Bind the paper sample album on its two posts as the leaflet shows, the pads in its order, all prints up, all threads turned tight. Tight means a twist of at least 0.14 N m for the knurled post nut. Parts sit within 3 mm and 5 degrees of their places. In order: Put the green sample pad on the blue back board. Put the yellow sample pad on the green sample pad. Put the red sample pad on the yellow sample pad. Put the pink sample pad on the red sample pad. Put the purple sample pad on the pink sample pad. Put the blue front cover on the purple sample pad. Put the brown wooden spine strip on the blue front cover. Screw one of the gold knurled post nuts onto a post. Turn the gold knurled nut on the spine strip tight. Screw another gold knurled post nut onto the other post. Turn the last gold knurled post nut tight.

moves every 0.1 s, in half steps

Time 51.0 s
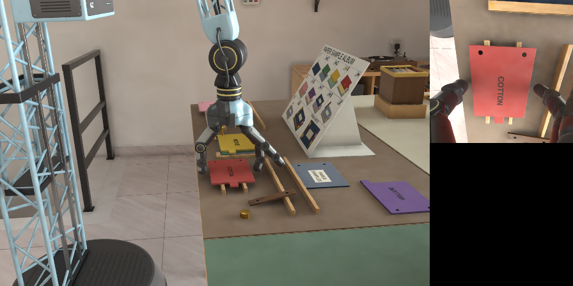C520 R502605498500600500600500508118t500428676i530623659m500569678r470624657e468426509

hold
hold
hold
hold
Rt500503500i500502498m500497500
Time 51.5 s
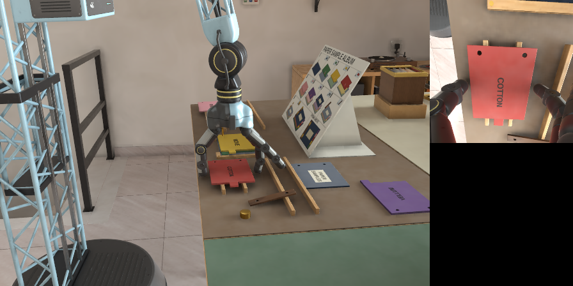C520 R502605498500600500600500508118t500428676i530623659m500569678r470624657e468426510

Rt500507500m500493500
Rt500510500m500490500
Rt500501500m500498500
Rt500505500i500500499m500491500r500497503
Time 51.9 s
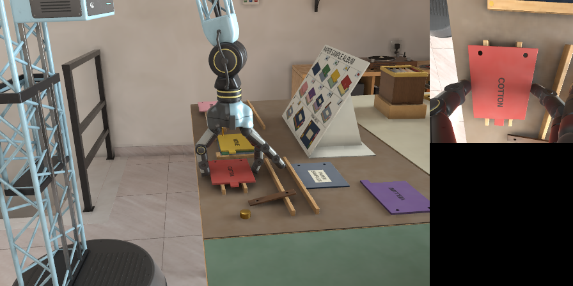C520 R502605498500600500600500508105t500435676i530622659m500562678r470624657e468426510

Rt500510500i500497502m500483500r500493506
Rt500516500i500494505m500476499r500493506
Ri500494505r500492506
Rt500518500i500495503m500476499r500492506
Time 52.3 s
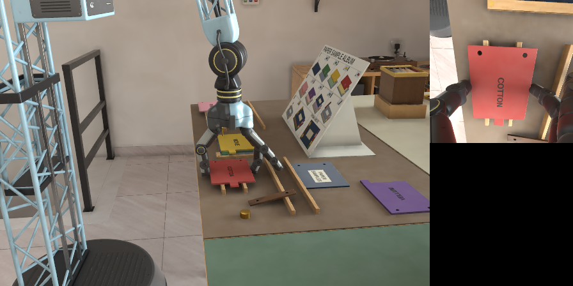C520 R502605498500600500600500508101t500436676i530614666m500559678r470617663e468426510

Ri500496503r500492506
Ri500496502r500492505
Ri500494504m500475498r500492505
Ri500496502r500492505
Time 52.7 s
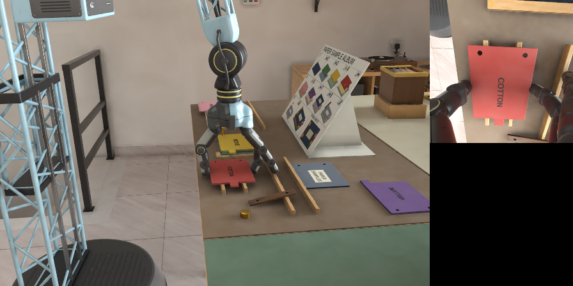C520 R502605498500600500600500508100t500436676i530608670m500559678r470607670e468426510

Ri500495503r500492505
R500498500
Ri500495503r500496502
R498494500
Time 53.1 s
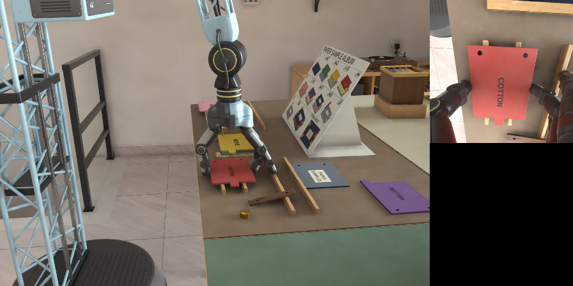C520 R503605498501600500600499508100t500436676i530603673m500559678r470602673e468426510

R498490500
R500484500r500497501
R502478501
R500476502r500497501
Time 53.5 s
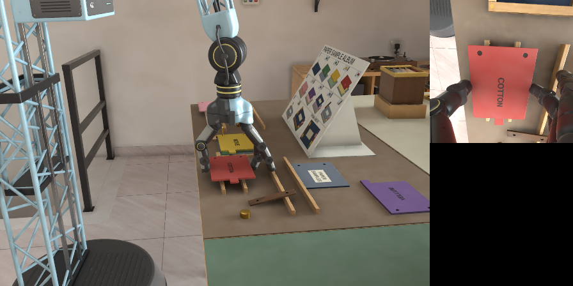C520 R502602498500600500600500508100t500436676i530601674m500559678r470599675e467423510

R500476500r500496502
R500480500
hold
R498498500
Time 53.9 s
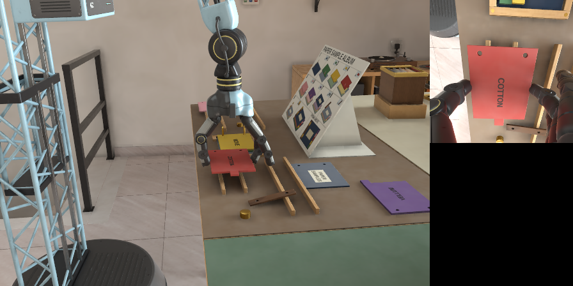C520 R503598498500600500600500508100t500436676i530601674m500559678r470595676e466420511

hold
hold
R501480504
R501464512
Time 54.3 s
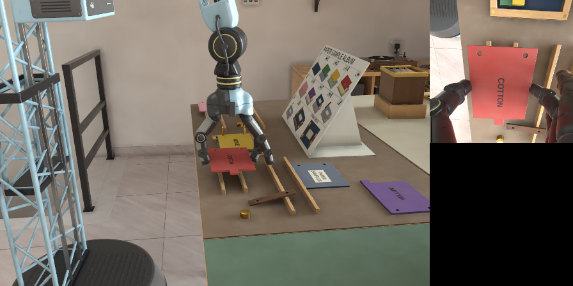C520 R503596498500600500600500508100t500436676i530601674m500559678r470595677e466419511

R504460536
R507470562
R511480580
R510486584
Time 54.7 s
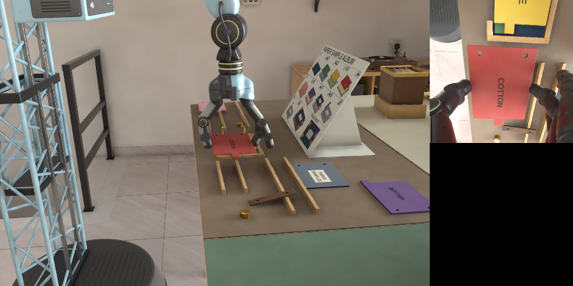C520 R504590511500600500600500508100t500436676i530601674m500559678r470595677e468412519

R508492584500500500500
R510494584
R509498582
R509500582
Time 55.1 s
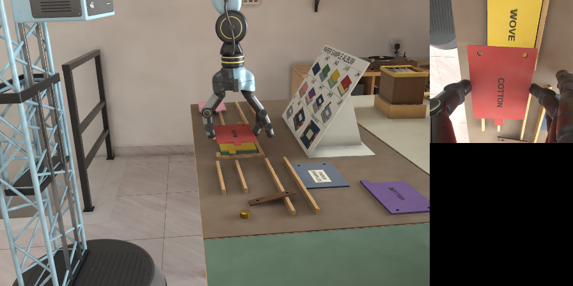C520 R506590528501600500600499508100t500436676i530601674m500559678r470595677e474409533

R508504584500500498500
R510508584
R509510582
R508512576
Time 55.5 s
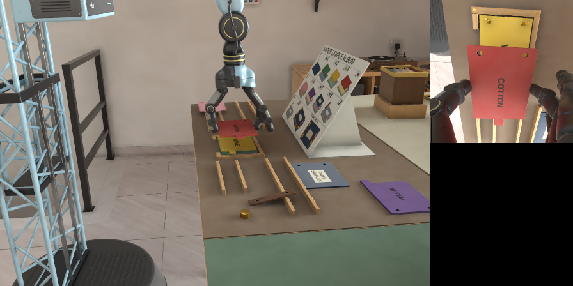C520 R508591545502600499600499508100t500436676i530601674m500559678r470595677e481409547

R506516558
R504520536
R504514516
hold
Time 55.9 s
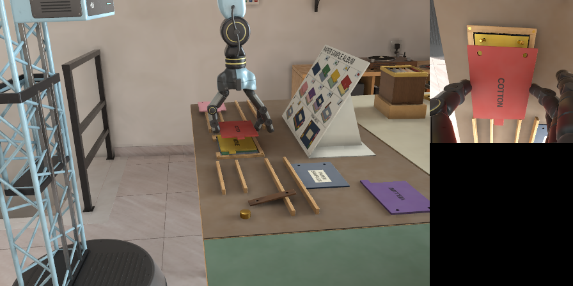C520 R509595552501600499600499508100t500436676i530601674m500559678r470595677e484412555

hold
hold
R497502513
R493504524500498498500
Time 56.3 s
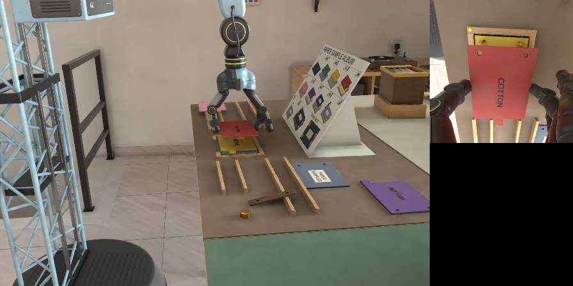C520 R509595553502600500600498508100t500436676i530601674m500559678r470595677e485412555

R493510524
R495512515
R499510504
hold
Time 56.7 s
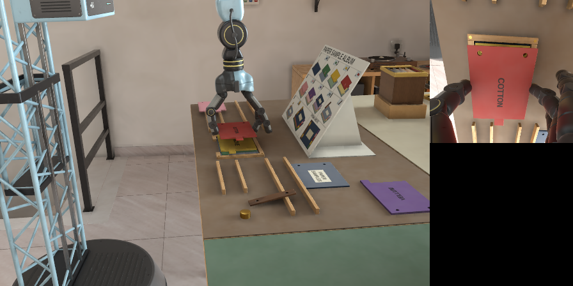C520 R508597556502600499600498509100t500436676i530601674m500559678r470595677e486414559

hold
hold
R500504500
R500510500
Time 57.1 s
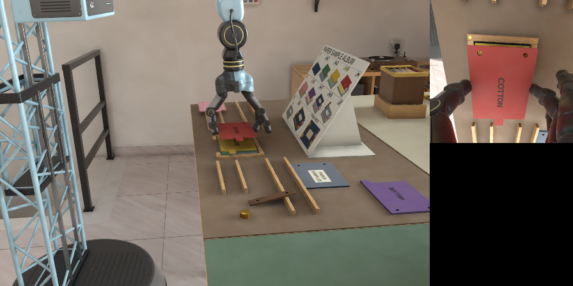C520 R508597556502600499600498509100t500436676i530601674m500559678r470595677e486414559

R500516502
R502522501
R500526500
R498528500
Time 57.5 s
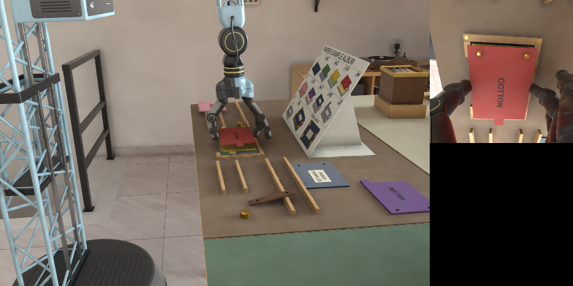C520 R508602556502600499600498509100t500436676i530601674m500559678r470595677e488418559

R500516500
R500506500
hold
hold
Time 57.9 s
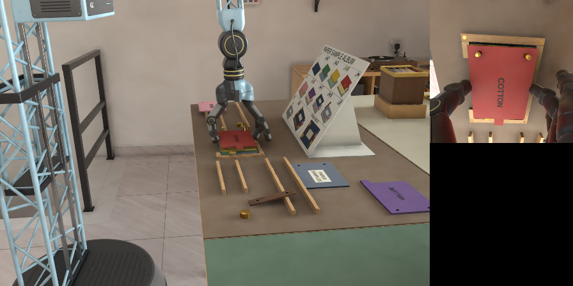C520 R508604556502600499600498509100t500436676i530601674m500559678r470595677e489420559

Rt500509500m500487500
Rt500501500m500500501
Rt500499500m500501500
hold
Rt500499500m500500499
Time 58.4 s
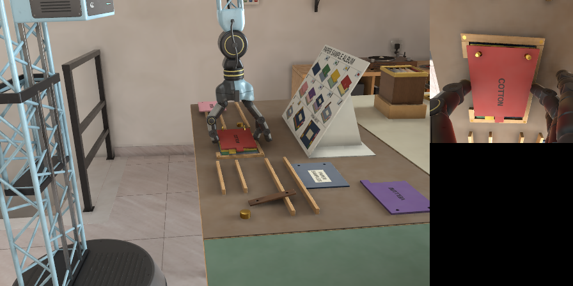C520 R508604556502600499600498509104t500435676i530601674m500562678r470595677e489420559

Rt500498501
Rt500498501m500501500
Rt500498501i500502499r500502499
Rt500495500i500512492m500505501r500516491
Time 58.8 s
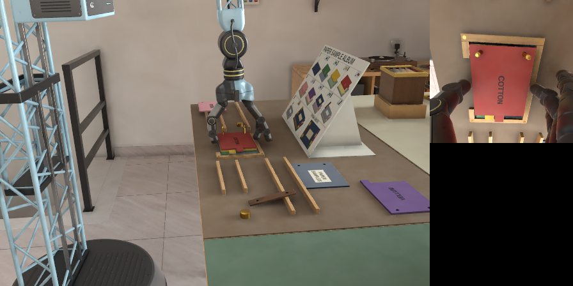C520 R508604556502600499600498509107t500433677i530601674m500563678r470595676e489420559

Rt500494499i500517488m500507500r500517491
Ri500517488r500516490
Ri500512490r500515489
Ri500507494r500512491
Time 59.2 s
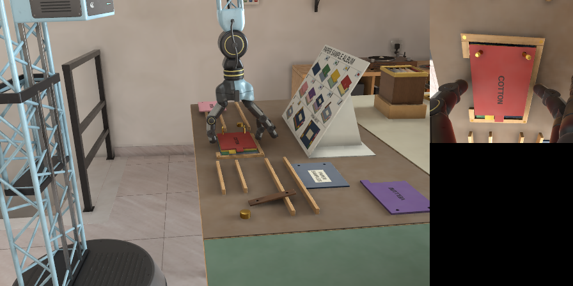C520 R508604556502600499600498509119t500427676i530621660m500569678r470615665e489420559

Rt500501500i500503497r500510492
R500496500i500503497
R500476500i500503497
R497456507i500503497
